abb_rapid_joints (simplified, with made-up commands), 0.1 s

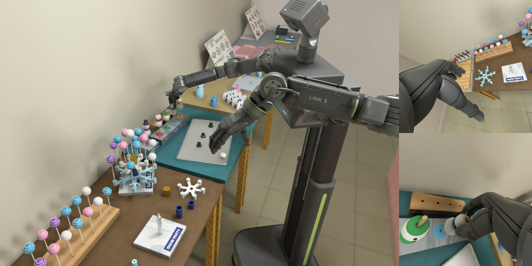R joints 36 58 -46 63 31 -67 85, 509 -591 137, 0 0 -100, 27 -96 0, 24, tips 13 22 104, 20 57 105, 5 58 105, -8 36 47, -18 35 43. L joints 18 113 2 118 103 -64 29, 427 376 532, 0 0 -100, -100 0 0, 81, tips 13 10 103, 18 -89 104, 3 -90 105, -11 -90 102, -24 -88 86. Torso joints 892. Base. Camera 629 1084 1058, -14 -82 -56, -99 16 0
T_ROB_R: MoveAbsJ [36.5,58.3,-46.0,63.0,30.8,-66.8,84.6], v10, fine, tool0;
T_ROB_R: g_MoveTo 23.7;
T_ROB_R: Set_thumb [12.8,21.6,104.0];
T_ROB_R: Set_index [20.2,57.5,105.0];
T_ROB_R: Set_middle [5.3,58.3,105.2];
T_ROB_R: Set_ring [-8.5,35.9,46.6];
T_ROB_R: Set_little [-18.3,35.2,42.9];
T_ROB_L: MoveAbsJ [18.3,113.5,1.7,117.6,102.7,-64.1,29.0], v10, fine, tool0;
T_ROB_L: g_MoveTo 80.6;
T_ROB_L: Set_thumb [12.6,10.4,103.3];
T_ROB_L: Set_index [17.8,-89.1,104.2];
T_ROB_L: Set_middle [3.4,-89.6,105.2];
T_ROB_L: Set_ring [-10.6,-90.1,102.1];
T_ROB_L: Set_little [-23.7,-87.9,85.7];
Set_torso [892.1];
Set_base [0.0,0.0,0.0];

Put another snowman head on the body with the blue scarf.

T_ROB_R: MoveAbsJ [36.5,58.3,-46.0,62.8,31.0,-66.6,84.4], v10, fine, tool0;
T_ROB_R: g_MoveTo 8.8;
T_ROB_R: Set_thumb [13.9,37.3,99.2];
T_ROB_R: Set_index [19.0,49.1,103.0];
T_ROB_R: Set_middle [5.2,51.3,103.4];
T_ROB_R: Set_ring [-8.7,35.3,47.0];
T_ROB_R: Set_little [-17.8,34.4,43.6];
T_ROB_L: MoveAbsJ [18.1,113.6,1.9,117.6,102.7,-64.1,29.1], v10, fine, tool0;
